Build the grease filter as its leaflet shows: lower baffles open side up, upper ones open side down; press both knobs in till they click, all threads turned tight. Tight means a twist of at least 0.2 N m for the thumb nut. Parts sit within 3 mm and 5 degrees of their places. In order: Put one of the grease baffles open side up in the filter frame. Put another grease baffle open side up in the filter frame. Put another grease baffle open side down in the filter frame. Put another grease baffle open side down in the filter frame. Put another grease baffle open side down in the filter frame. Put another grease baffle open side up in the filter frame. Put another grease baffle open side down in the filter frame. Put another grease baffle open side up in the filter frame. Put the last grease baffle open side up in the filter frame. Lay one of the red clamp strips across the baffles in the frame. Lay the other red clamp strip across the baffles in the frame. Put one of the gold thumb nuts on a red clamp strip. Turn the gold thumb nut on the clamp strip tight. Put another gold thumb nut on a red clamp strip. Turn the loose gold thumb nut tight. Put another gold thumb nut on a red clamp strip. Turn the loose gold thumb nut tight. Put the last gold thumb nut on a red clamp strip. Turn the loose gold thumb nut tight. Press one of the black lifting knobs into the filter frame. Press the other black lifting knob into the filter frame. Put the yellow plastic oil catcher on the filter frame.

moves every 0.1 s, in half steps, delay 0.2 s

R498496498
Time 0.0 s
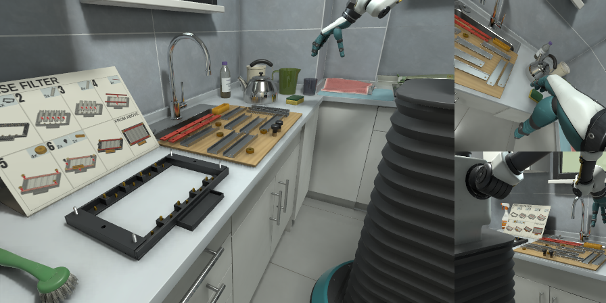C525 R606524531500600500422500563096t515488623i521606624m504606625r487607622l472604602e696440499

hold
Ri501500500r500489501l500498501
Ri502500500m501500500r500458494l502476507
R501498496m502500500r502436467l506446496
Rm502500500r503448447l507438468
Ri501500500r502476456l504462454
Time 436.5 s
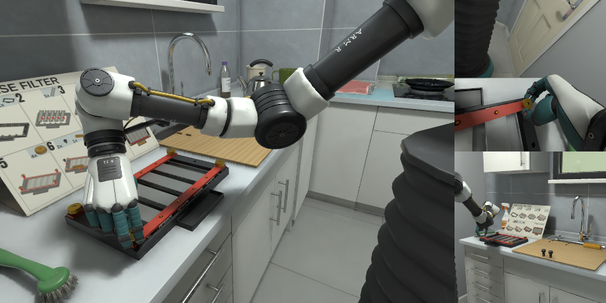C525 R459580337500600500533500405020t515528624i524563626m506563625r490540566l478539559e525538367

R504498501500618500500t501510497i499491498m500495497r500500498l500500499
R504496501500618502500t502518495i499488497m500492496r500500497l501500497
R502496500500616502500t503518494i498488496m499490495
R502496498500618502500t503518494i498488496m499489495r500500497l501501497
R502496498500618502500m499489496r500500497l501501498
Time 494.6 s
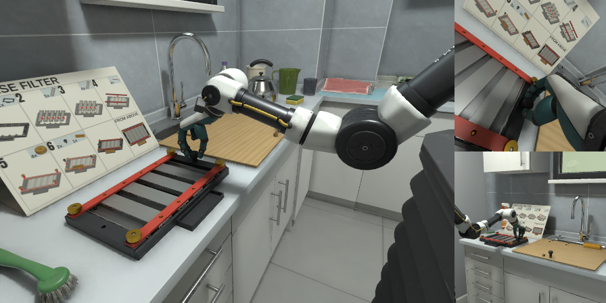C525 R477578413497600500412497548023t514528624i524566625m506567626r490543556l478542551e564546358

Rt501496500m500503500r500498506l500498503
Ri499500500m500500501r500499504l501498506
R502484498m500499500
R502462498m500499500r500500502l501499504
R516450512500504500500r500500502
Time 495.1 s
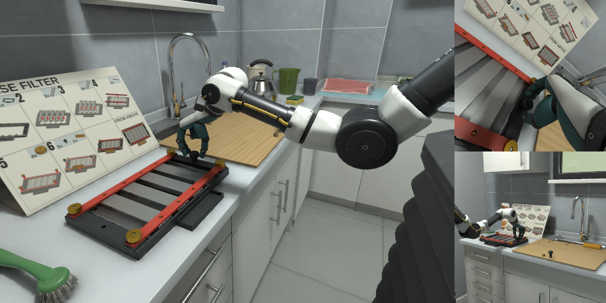C525 R477578413497600500412497548036t515522624i524572625m506573625r490540561l478540555e564546358

R545458536500512500500r500500502
R573476558500518498500r500500502l500500501
R589490573500520498500r500500502
R592494577500522498500r500500502
R593496575500522500500
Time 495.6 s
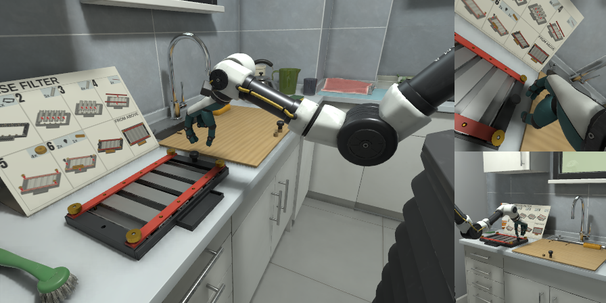C525 R484570419497600500415497553035t515522624i523572625m506572625r490540564l479539559e568546363

R593496575500522498500
R593498575500522498500
R592496577500522498500
R592496577500524500500
R592496577500522500500
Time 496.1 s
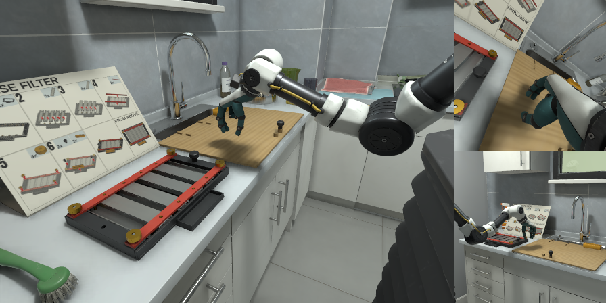C525 R506570438498600501426498567035t515522624i523572625m506572625r490540566l478539560e586547377

R592496577500522498500
R592496577500522498500
R591496575500522500500
R593496575500522500500
R591494573500522498500
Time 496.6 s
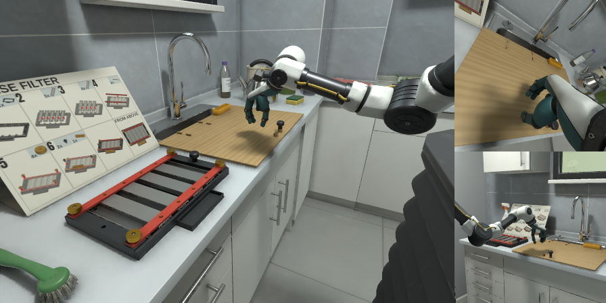C525 R528570457499600501440499580035t515522624i523572625m506572625r490540566l478539560e606541391

R580494565500520498500
R562496551500516500500
R540498532500510500500
R518496515
hold
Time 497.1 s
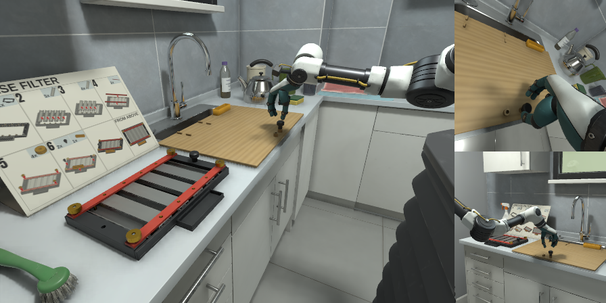C525 R548570474500600500454500589035t515522624i523572625m506572625r490540566l478539560e621529399

hold
hold
R501516496t500499500i500501500m500501500
R501534494
R499542494
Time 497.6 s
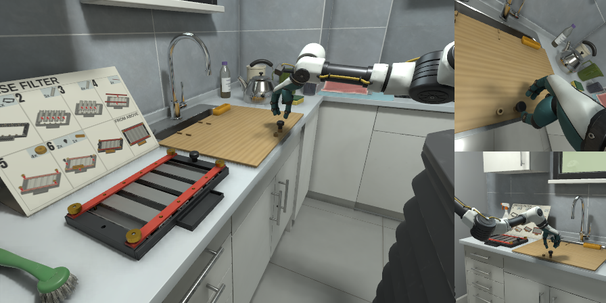C525 R550570476500600500456500590035t515522624i523572625m506572625r490540566l478539560e622528400

R499534496
R498518498
hold
R500496498
hold
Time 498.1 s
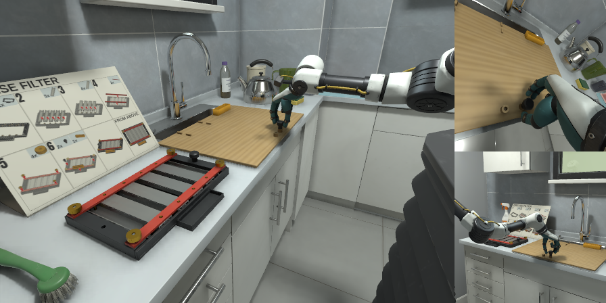C525 R550578475500600500456500590037t515521624i523573625m506573625r490540566l478539560e620532397

hold
Rt500511500i500489500m500488500
hold
Rt500511500i500488500m500488500
Rt501500500i500499500m500498499
Rt502512497i499496498m500494497r500500499l500501499
Rt503524491i498491496m499489494r500500497l501500497
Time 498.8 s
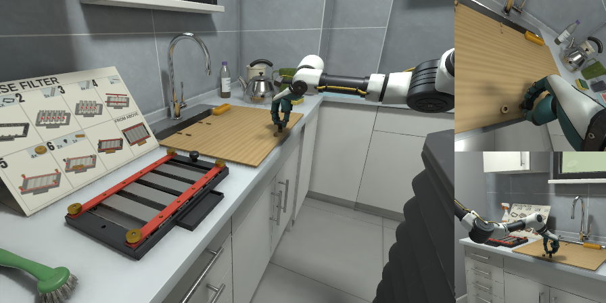C525 R550578475500600500456500590022t514527625i524564626m506564627r490540566l478539560e620532397

Rt503532487i498486495m499485493
Rt503530488r500500497l501501497
Ri498484495m500484493r500500497l501501497
hold
Rr500500497l500500498
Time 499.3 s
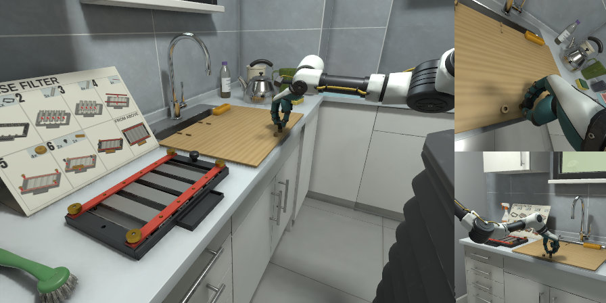C525 R550578475500600500456500590019t516530624i524564625m506564625r490540562l479540556e620532397

hold
Rt502530488r500501497l500500498
R500494498
R500480498
R499466496r500501498l500501499
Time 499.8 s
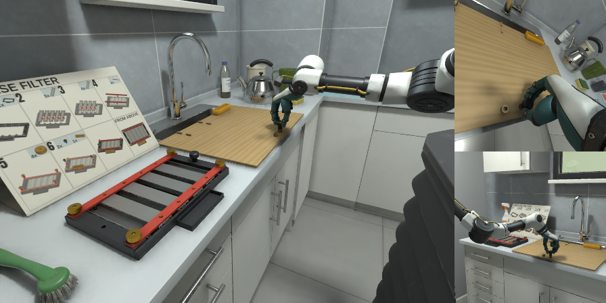C525 R550578475500600500456500590019t515529624i525563625m507564626r490540558l479540553e620532397

R490454486
R475456476
R453468461500502500500t504530488r499501499l500501499
R438484449
R442494452
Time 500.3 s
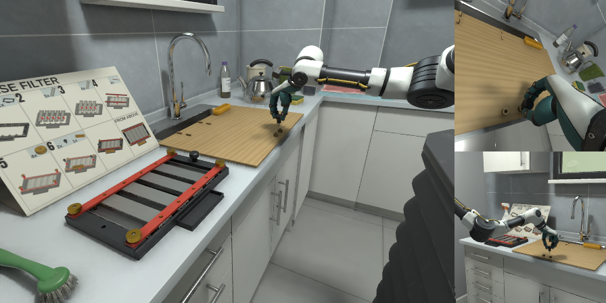C525 R547571473500600500456500590019t514529624i525563625m507564626r490542556l478541552e620530399

R458498464500502498500
R480496481
R493498491
R500496498
hold
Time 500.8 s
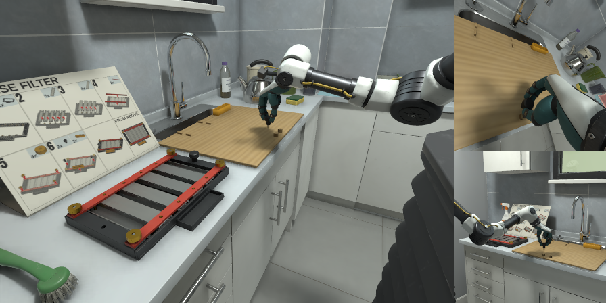C525 R537570465501600500457500590019t514529624i525563625m507564626r490542556l478542551e610538393

hold
B500500502
B498498507
B496496515
B494493524
B492491533
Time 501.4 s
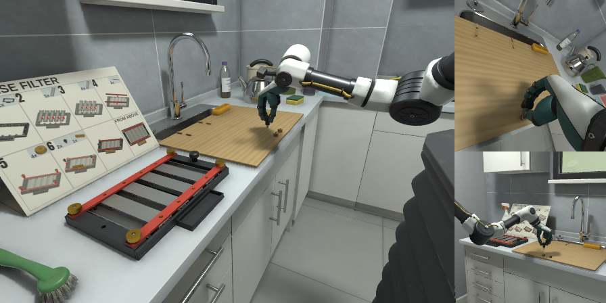C525 R536570465501600500457500590019t514529624i525563625m507564626r490542556l478542551e609538393

Rt505530488r500501500 B491488541
B489486548
B487484554
B486483561
B485481567
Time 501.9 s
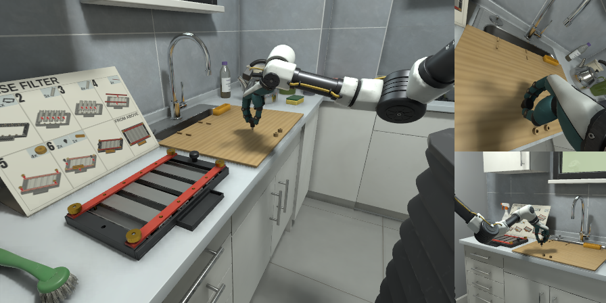C525 R520570459501600500446500584019t515529624i525563625m507564626r490543556l478542551e602538398

B484479572
B483478577
B482477580
B481476584
B481475585
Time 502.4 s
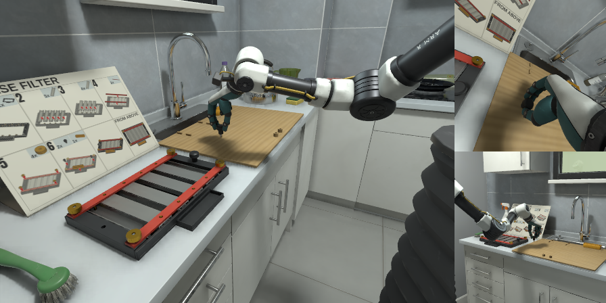C525 R492570443500600501427500568019t515529624i525563625m507564626r490543556l478542551e586538403

B482475585
B481474587
B481475586
B481475585
B482477582
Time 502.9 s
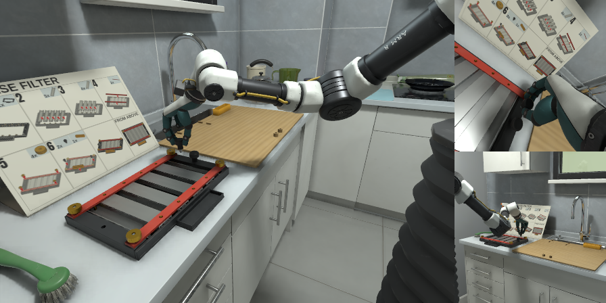C525 R464570414500600501409500542019t515529624i525563625m507564626r490543556l478542551e566538404

B483478579
B484479574
B484479569
B485481565
R502496500498500500500 B487483559
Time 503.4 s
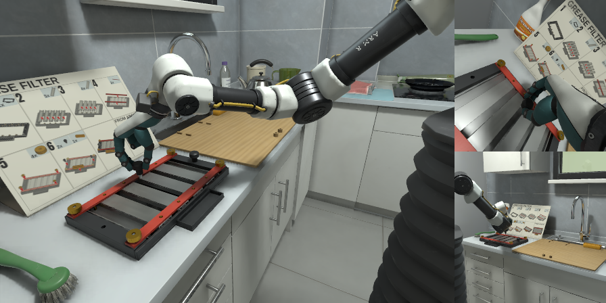C525 R447570379500600501401500514019t515529624i525563625m507564626r490543556l478542551e547538400

B488485552
B490488544
B492490537
B493492529
B495494520
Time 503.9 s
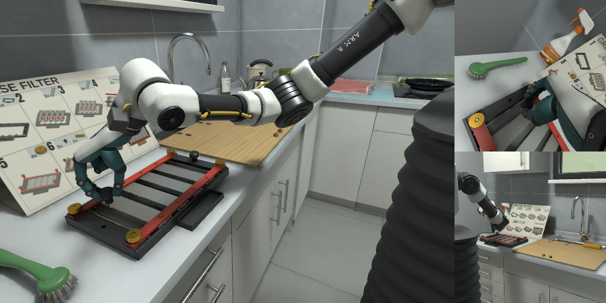C525 R442570353500600500400500494019t515529624i525563625m507564626r490543556l478542551e535538394

B497497511
hold
hold
hold
hold
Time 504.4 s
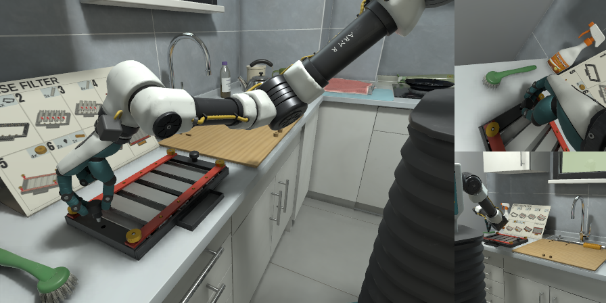C525 R441570344500600500401500487019t515529624i525563625m507564626r490543556l478542551e532538391

hold
R499504510
R498514516500500502500
R500520518
R500520512
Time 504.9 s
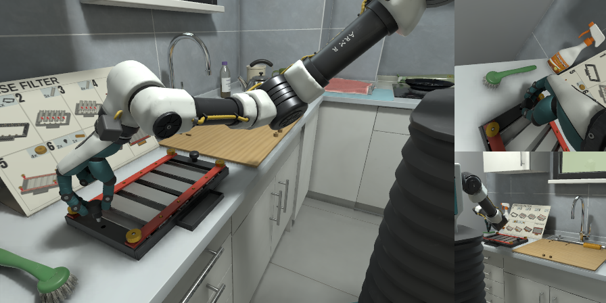C525 R441570344500600500401500487019t515529624i525563625m507564626r490543556l478542551e532538391

R501512506
R502504500500500502500
hold
hold
hold
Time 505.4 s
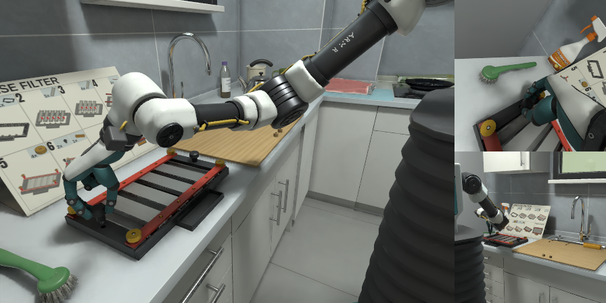C525 R440575347499600500401499487019t515529624i525563625m507564626r490543556l478542551e533538393

hold
hold
R502494498
hold
hold
R502496498
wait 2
R502506500
R502514500
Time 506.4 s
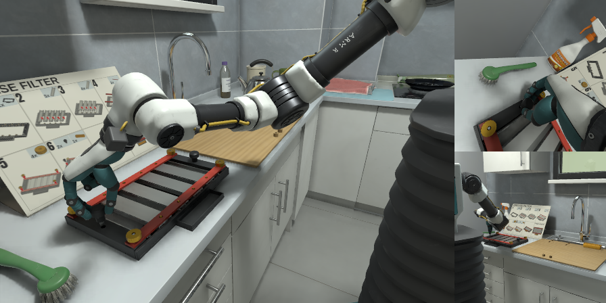C525 R440575347499600500401499487019t515529624i525563625m507564626r490543556l478542551e533538393

R502518498
R502514498
R502508498
hold
hold
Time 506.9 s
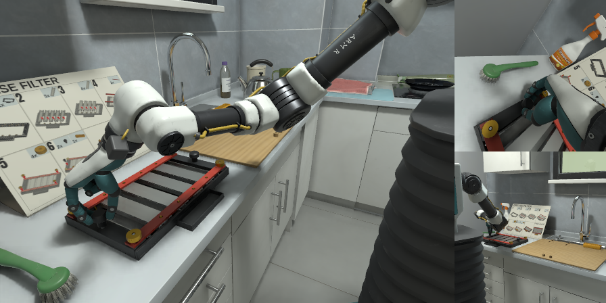C525 R440578347499600500401499487019t515529624i525563625m507564626r490543556l478542551e534539392

R502504500
R502510500
R502516500
R502520500500500498500
R502524500
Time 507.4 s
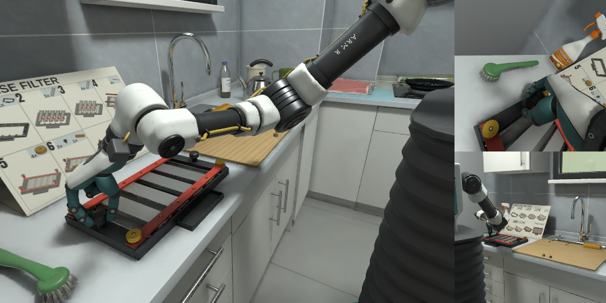C525 R440579347499600500401499487019t515529624i525563625m507564626r490543556l478542551e534540392

R502528500
hold
R504524501
R504514499
R504504501
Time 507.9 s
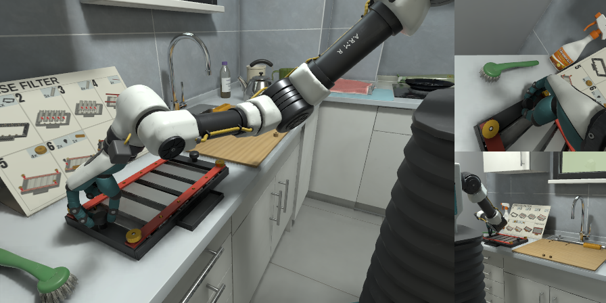C525 R440579347498600500401498487019t515528624i525562625m507563625r490543556l478542551e534540391

R504498499
R504492499
R502488498
R502486498
hold
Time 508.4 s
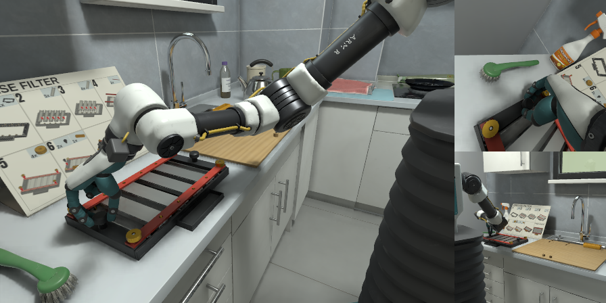C525 R440579347500600500401500487019t515529624i525563625m507564625r490543556l478542551e534540392

hold
Rt502523492i497489496m499488495
Rt501508498i499496499m499496498
Rt500499500i500501500m500501500
Rt500497500i501503500m500503500
Rt500496500i500505500m501505500
Rt500494500i500508500m500508500r500498504l500498504
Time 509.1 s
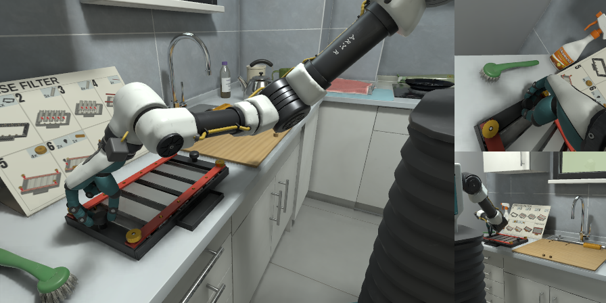C525 R440578347500600500401500487022t515527624i525564626m507565626r490543556l478542551e534539392

Rt500495500i499506500m500506500r500499504l500499503
Rt500498500m499503500r500498507l501498506
Rl501500503
Rr500500503l500500503
R504494501r500500502l500500502
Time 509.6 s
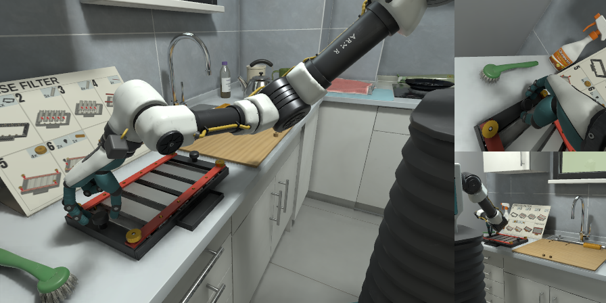C525 R440577346499600500401499487036t515521624i524572625m507573626r490541560l478540555e533539392

R504478501m500499499r500500502
R504460501
R502448500r500500502l501500501
R502452500
R502468500
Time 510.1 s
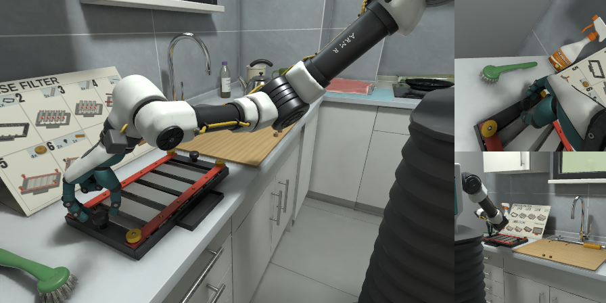C525 R440574347499600500401499487035t515521624i524572625m506572625r490541565l478540558e533538393

hold
hold
hold
R518496486500496500500t500512500i500488500m500489500
R535496468500490500500
R557498449500482500500t500509500i500494500m500492500
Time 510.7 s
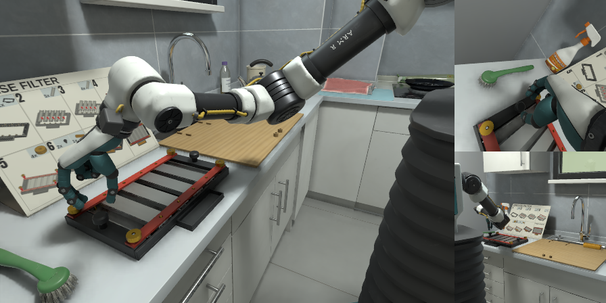C525 R440569347499600500401499487035t515521624i524572625m506572625r490541566l479540559e531536395

R569498437500478500500t501508498i499496499m500497499r500500499
R576500434500476498500t500502500i500498500m500498500r500499500
R573500435500476498500t501507498i499494499m500496499r500500499
R560500448500480498500t501516494i498490497m499491497r500500497l500500498
R542498461500486500500t500502499i500498499m500499499r500500499l500499500
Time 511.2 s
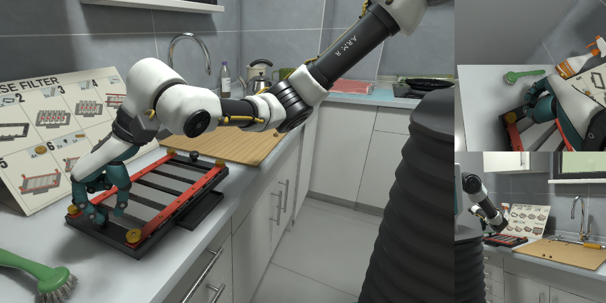C525 R453569335500600500403500474011t516535624i524560625m506561625r490540566l479540559e536541392

R523498479t500506498i500497499m500497499r500500498l500500499
Rt499491504i501505502m501505503r500500502l500500501
Rm500503502l500500501
hold
R502496500
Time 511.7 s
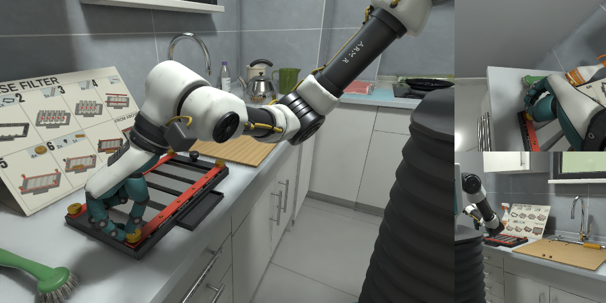C525 R461569327500600500407500464000t516542622i523555624m506556624r490540564l479539558e541546388

B499499498
Rt500499500 B496496491
B492491481
B487486470
B482481460
